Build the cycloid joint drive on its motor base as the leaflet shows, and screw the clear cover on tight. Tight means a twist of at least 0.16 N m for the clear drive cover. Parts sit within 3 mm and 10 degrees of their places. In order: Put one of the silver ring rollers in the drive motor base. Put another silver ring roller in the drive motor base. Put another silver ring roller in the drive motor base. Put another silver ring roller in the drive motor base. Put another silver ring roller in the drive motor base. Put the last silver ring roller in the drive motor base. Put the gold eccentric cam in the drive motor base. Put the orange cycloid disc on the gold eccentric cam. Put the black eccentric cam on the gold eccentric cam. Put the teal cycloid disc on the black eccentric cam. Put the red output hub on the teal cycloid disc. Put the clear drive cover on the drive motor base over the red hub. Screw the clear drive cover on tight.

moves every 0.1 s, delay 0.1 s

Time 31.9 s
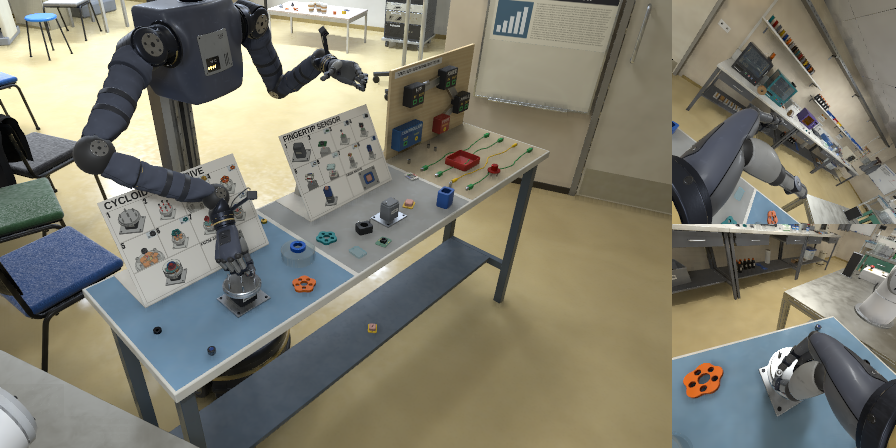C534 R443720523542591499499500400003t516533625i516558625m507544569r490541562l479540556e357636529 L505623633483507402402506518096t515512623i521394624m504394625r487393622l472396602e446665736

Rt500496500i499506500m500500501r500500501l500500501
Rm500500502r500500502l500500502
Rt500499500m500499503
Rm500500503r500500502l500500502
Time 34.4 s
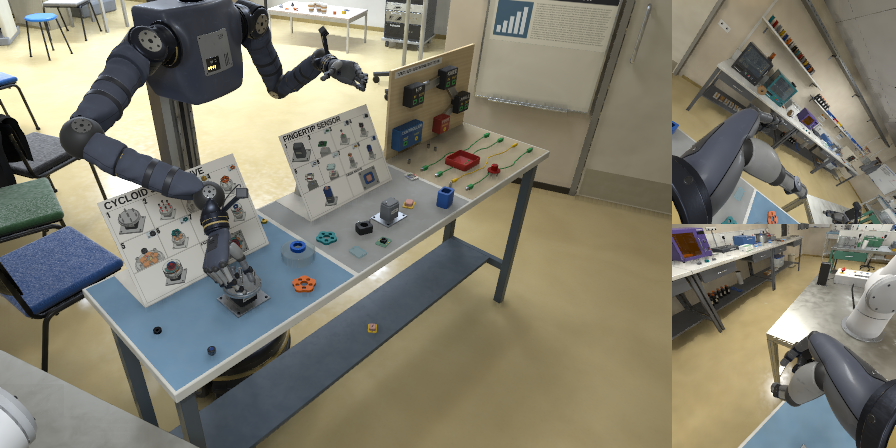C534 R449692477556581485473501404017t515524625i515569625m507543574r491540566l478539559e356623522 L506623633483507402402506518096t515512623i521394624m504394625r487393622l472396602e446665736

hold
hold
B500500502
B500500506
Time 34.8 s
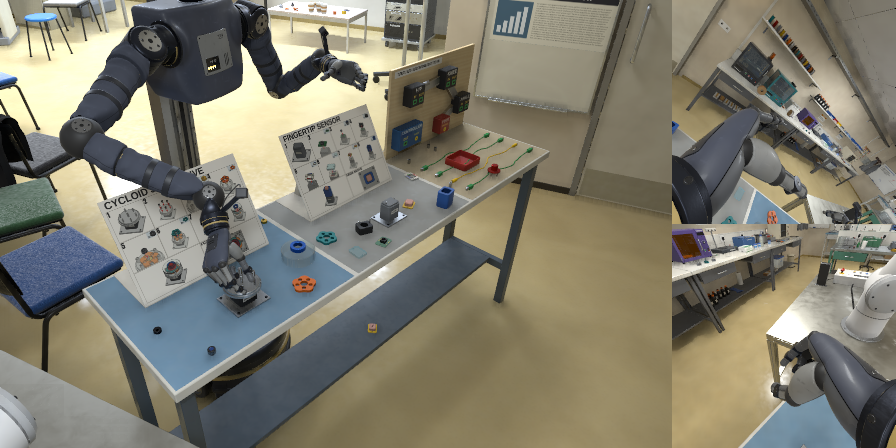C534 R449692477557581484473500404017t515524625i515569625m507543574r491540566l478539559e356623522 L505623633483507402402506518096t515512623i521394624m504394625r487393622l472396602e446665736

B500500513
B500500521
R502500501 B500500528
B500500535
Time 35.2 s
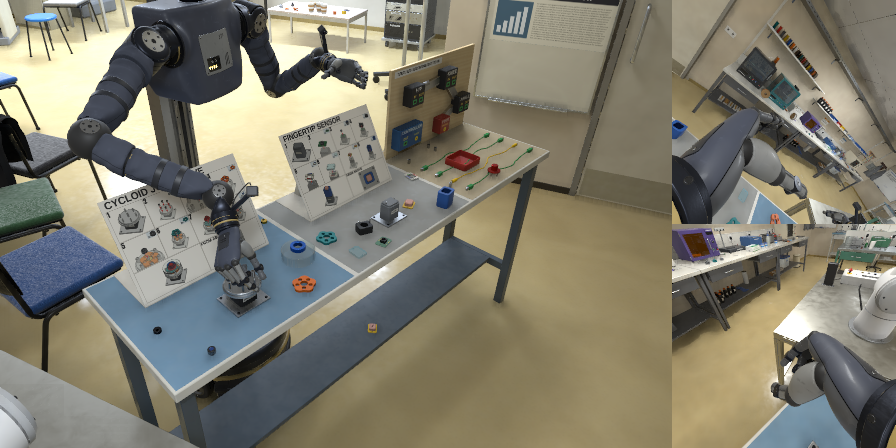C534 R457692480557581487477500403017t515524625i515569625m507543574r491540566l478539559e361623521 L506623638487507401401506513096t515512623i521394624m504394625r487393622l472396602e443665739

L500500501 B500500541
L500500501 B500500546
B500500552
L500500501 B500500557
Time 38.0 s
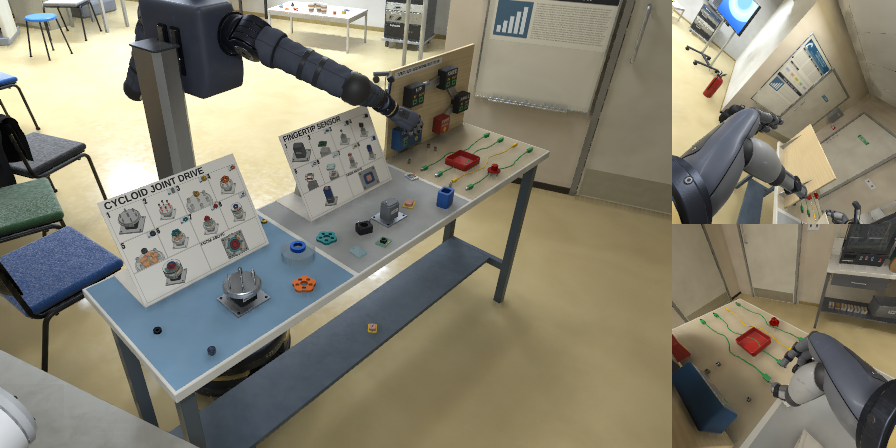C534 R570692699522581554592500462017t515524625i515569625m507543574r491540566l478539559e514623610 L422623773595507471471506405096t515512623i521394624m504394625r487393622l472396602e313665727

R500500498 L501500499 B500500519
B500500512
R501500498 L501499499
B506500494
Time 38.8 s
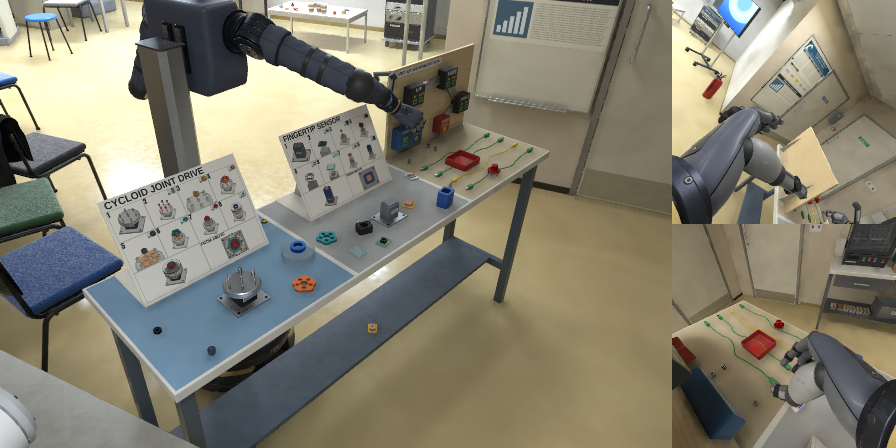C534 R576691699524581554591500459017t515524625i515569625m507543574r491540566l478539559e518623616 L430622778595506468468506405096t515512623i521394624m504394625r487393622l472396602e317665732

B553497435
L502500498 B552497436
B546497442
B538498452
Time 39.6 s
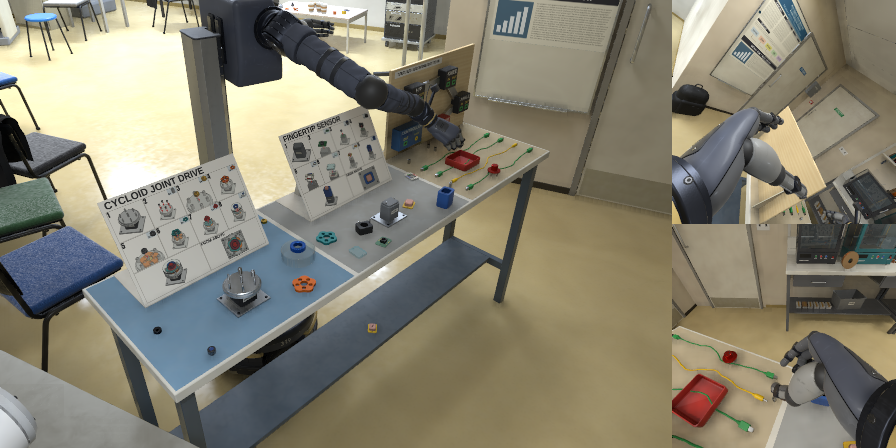C534 R605693669537581545576501435017t515524625i515569625m507543574r491540566l478539559e523623603 L487624785582507443443505418096t515512623i521394624m504394625r487393622l472396602e367665774

L495498499
hold
hold
hold
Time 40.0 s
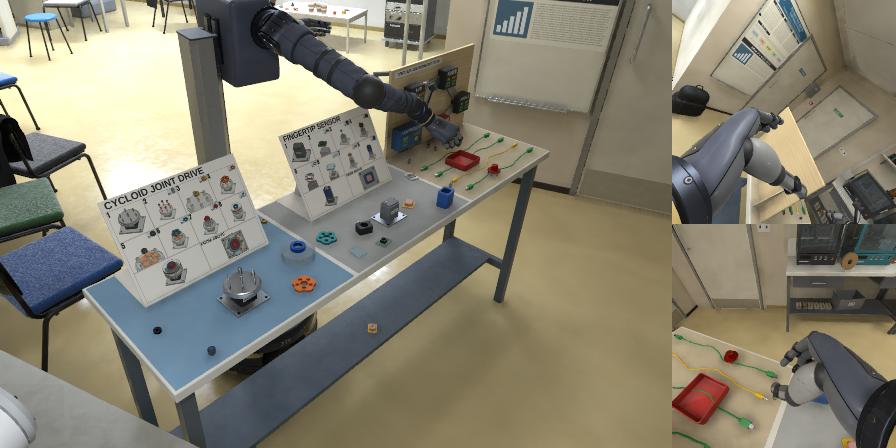C534 R604692669538581545576500435017t515524625i515569625m507543574r491540566l478539559e523623603 L485623785582507443443506418096t515512623i521394624m504394625r487393622l472396602e366665774

hold
hold
hold
R500508500
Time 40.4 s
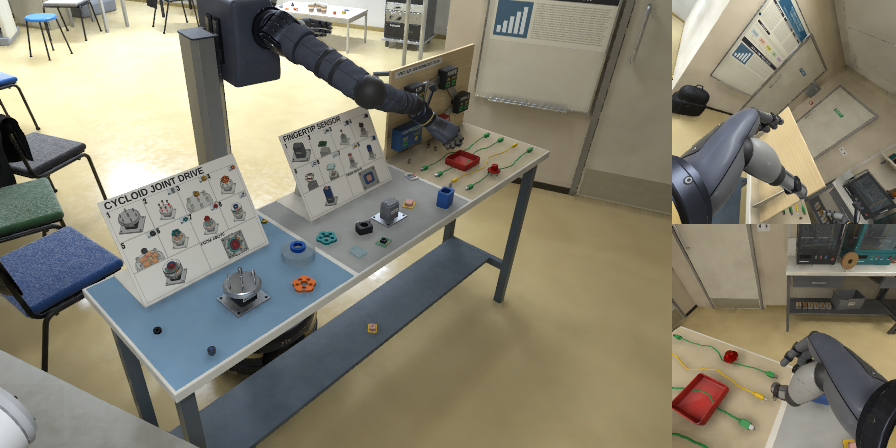C534 R604692669538581545576500435017t515524625i515569625m507543574r491540566l478539559e523623603 L485623785582507443443506418096t515512623i521394624m504394625r487393622l472396602e366665774

R500519500
R500530499
R500537499
R498541499
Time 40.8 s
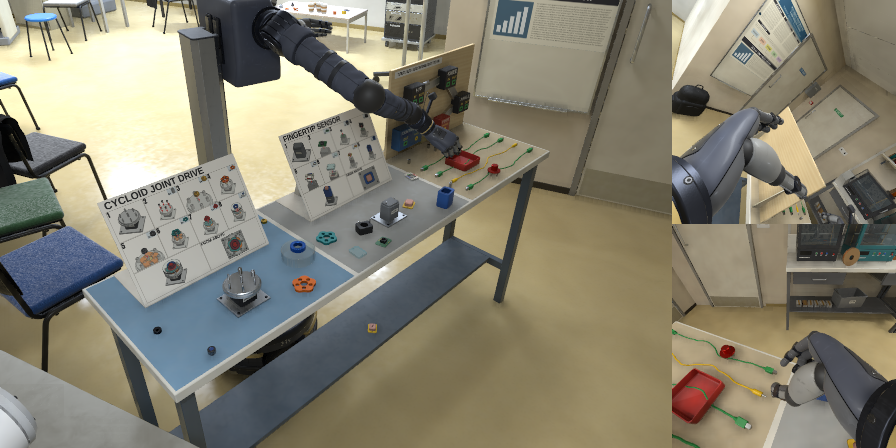C534 R604704669538581545576501435017t515524625i515569625m507543574r491540566l478539559e523629607 L486623785582507443443506418096t515512623i521394624m504394625r487393622l472396602e366665774

R498542499e498521516
R499538498500501499500e498519516
R499532499
R499525499
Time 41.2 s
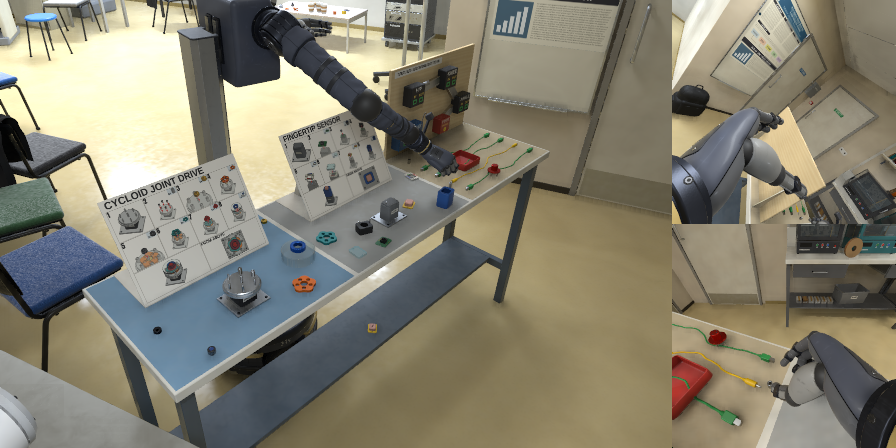C534 R603719668538581545576500435017t515524625i515569625m507543574r491540566l478539559e522636612 L485623785582507443443506418096t515512623i521394624m504394625r487393622l472396602e366665774

R499518499
R499509499
R500502500
hold
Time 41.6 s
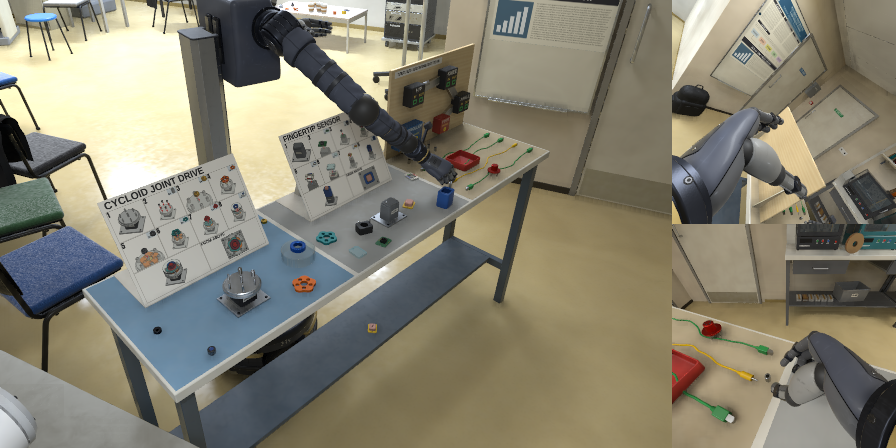C534 R603726668539581545576500435017t515524625i515569625m507543574r491540566l478539559e521641616 L485623785582507443443506418096t515512623i521394624m504394625r487393622l472396602e366665774

R500500501
R501501501
R504507504
R508513508t501502500
R509516510t501505499i500497499m500500499r500500499l501500499
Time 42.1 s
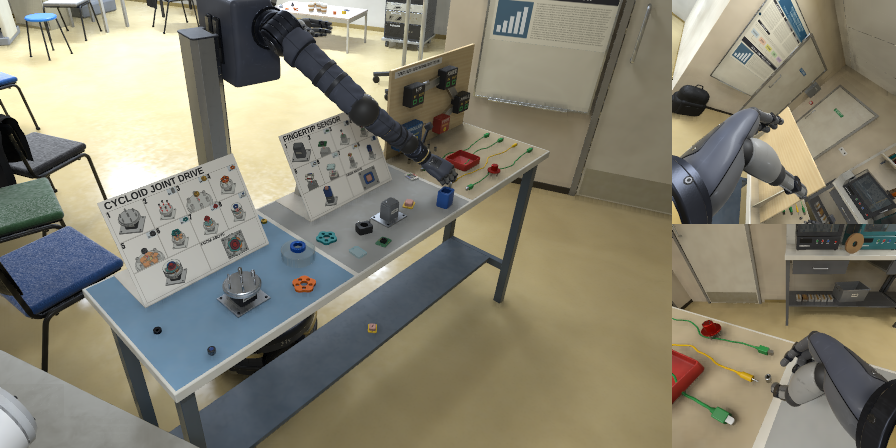C534 R604727669539581545576500435017t515524625i515569625m507543574r491540566l478539559e521642618 L485623785582507443443506418096t515512623i521394624m504394625r487393622l472396602e366665774

R509517509t500505500i499497500m499500500r499500500l501500500
R506514507t500503499i500498500
R504509505t500502500i500499500m500500498r500501498l500500499
Rt500501500m500501500r500501500l500500501
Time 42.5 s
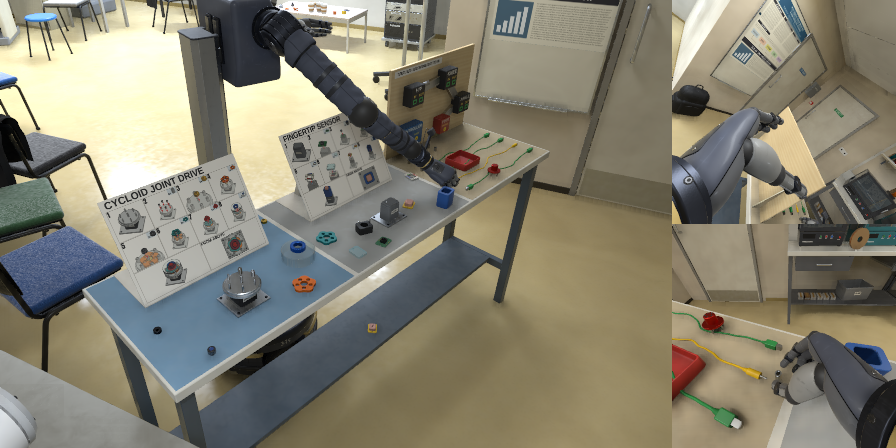C534 R607734673538581545576500435011t515529624i515567625m506543574r490540566l479539559e521648627 L486623785582507443443505418096t515512623i521394624m504394625r487393622l472396602e366665774

Rt500502500i500497500m500500499r500500499l500500499
Rt500499500i500499500m500500502r500500501l500500501
Rt500502500i500499500m500500501
Rt500503500i500498500m500500499r500500499l500500499
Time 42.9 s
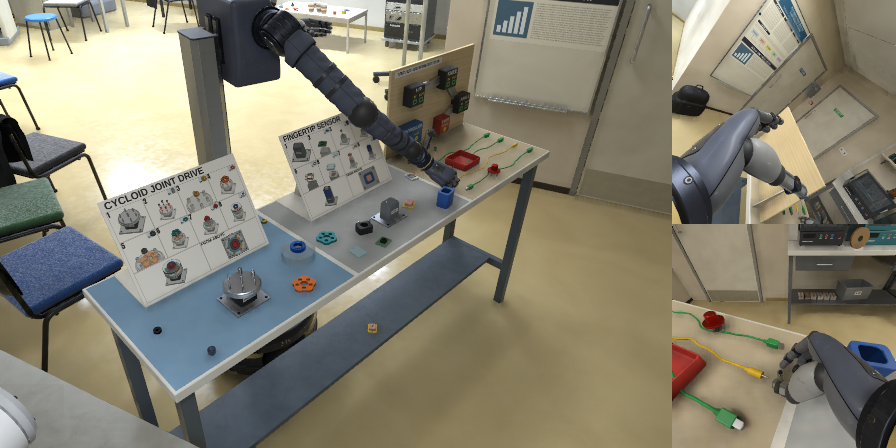C534 R608735673539581545576500435009t515530624i516565625m506543574r490540565l479539559e521648629 L485623785582507443443506418096t515512623i521394624m504394625r487393622l472396602e366665774

Ri500497500m500500501r500500501l500500501
Rt500504500m500500501
Rt500503500i500496500
Rt500503500
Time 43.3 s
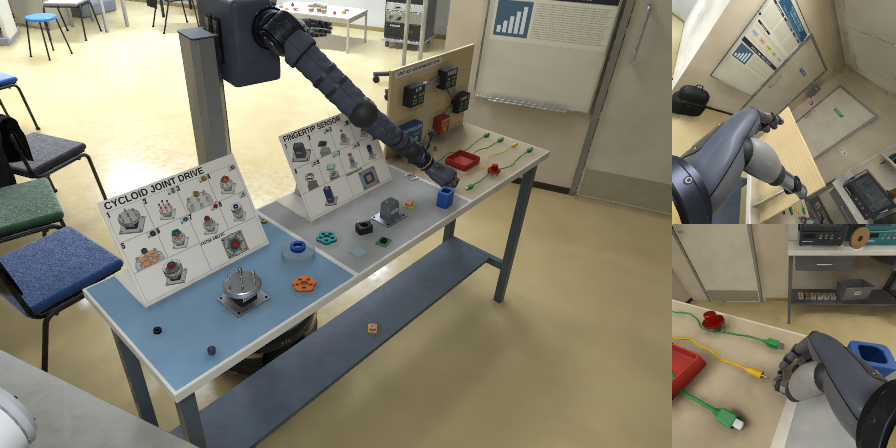C534 R608735673539581545576500435004t515534624i516562625m506543574r490540566l478539560e521648629 L485623785582507443443506418096t515512623i521394624m504394625r487393622l472396602e366665774

Rt499503500i500496500
Rt499504500i500498500
Rt500502499i500497499m500500499r500500499l501500499
Rm500500497r500500497l501500498
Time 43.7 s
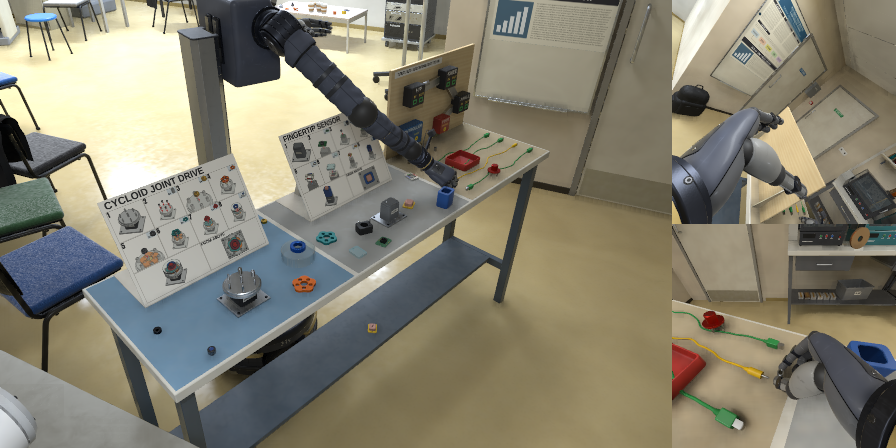C534 R608735673539581545576500435001t515536625i516560626m506543574r490540566l478539560e521648629 L485623785582507443443506418096t515512623i521394624m504394625r487393622l472396602e366665774

Rt501504499i501495499l501500497
Rm500500497r500500497
Rm500500497l500501498
hold
hold
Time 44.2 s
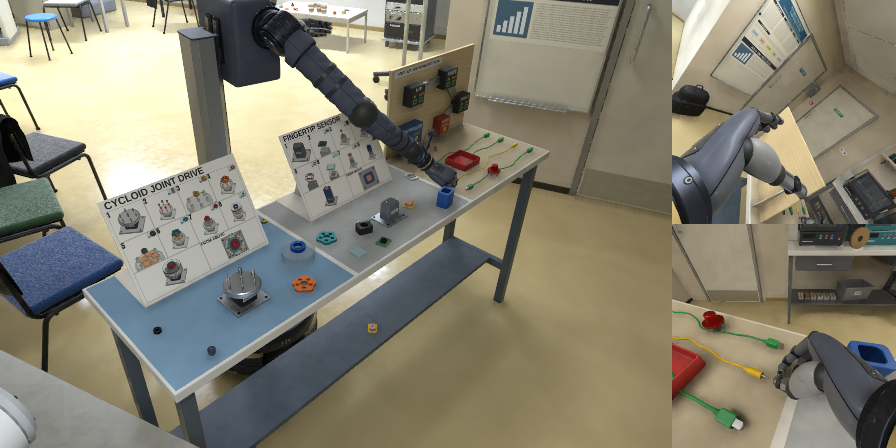C534 R608735673539581545576500435001t515536625i516559626m506544570r490540563l479540557e521648629 L485623785582507443443506418096t515512623i521394624m504394625r487393622l472396602e366665774

R500495500
R500489500
R500483500e506488488
R500478500
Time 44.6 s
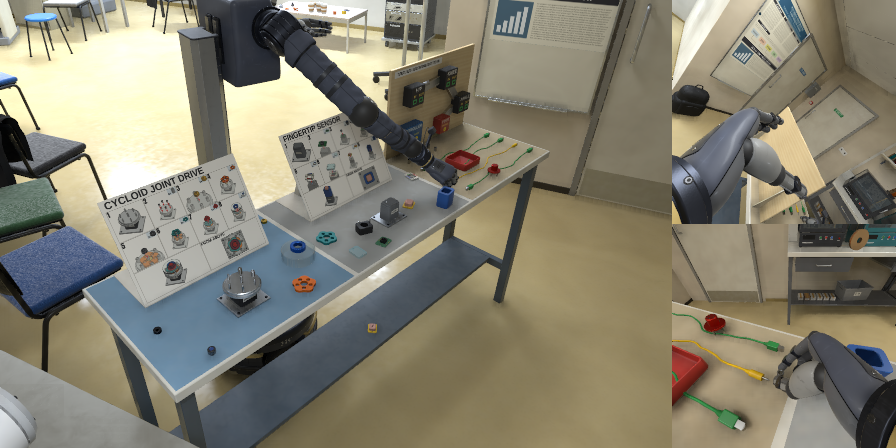C534 R608732673539581544576500435001t515536625i516559626m506544569r490540562l479540556e521647627 L485623785582507443443506418096t515512623i521394624m504394625r487393622l472396602e366665774

R500469500
R498459500
R492450499
R484446498e502468467
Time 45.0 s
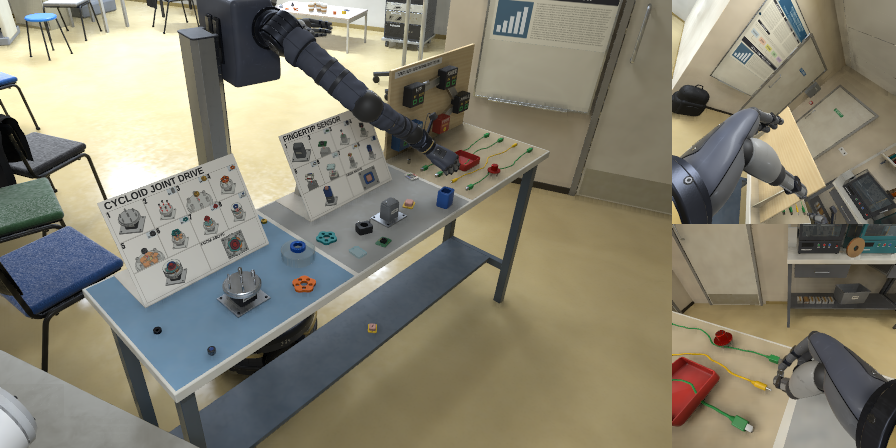C534 R607717673539581544576500435001t515536625i516559626m506544569r490540562l479540556e523639618 L486623785582507443443506418096t515512623i521394624m504394625r487393622l472396602e366665774

R473449496
R462455494
R453464493500499501500
R447473492
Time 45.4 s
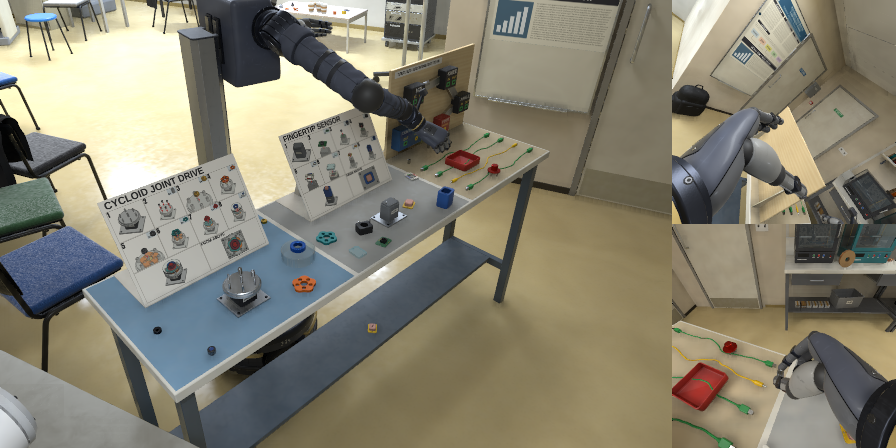C534 R594695671539581544576499435001t515536625i516559626m506544569r490540562l479540556e522626603 L485623785582507443443506418096t515512623i521394624m504394625r487393622l472396602e366665774

R446478492
R447481492
R452487493
R459494494
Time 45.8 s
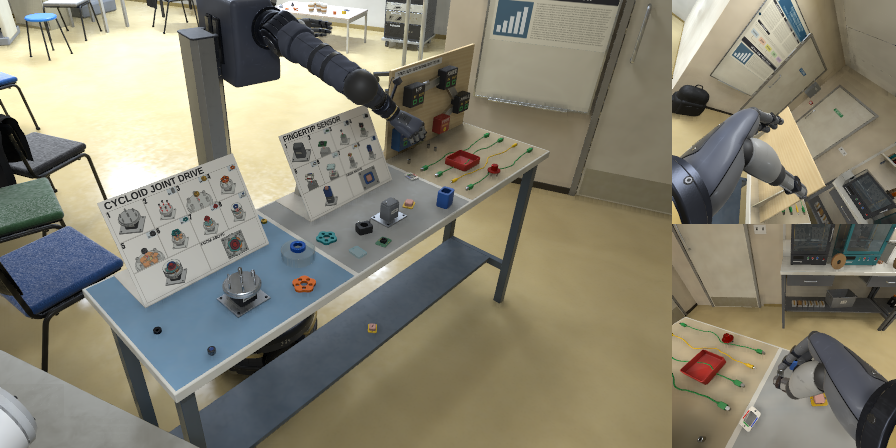C534 R570685667538581544576500435001t515536625i516559626m506544569r490540562l479540556e517616592 L485623785582507443443506418096t515512623i521394624m504394625r487393622l472396602e366665774

R471505496
R484513498
R493511499
hold
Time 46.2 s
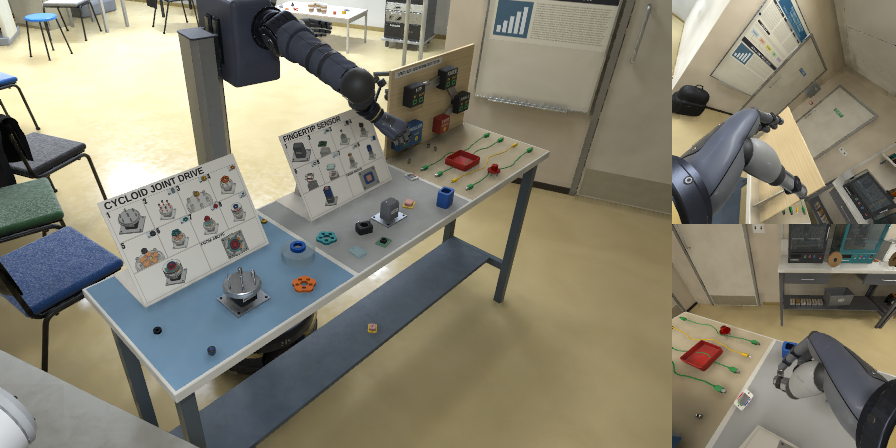C534 R559688665538581545576500435001t515536625i516559626m506544569r490540562l479540556e514614589 L485623785582507443443506418096t515512623i521394624m504394625r487393622l472396602e366665774

R500501500
hold
R499500500
B500500495
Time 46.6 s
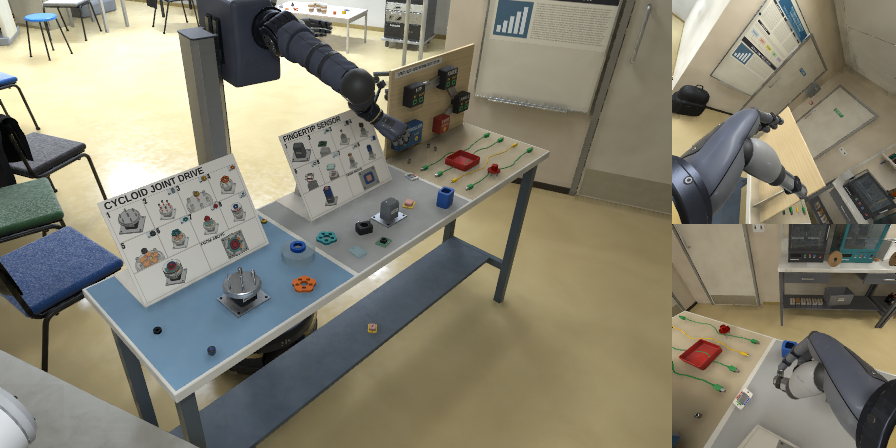C534 R559688665538581545576500435001t515536625i516559626m506544569r490540562l479540556e514615589 L485623785582507443443506418096t515512623i521394624m504394625r487393622l472396602e366665774

R500500500 B498500487
B496500477
B495500466
R499499498 L500499498 B494500457
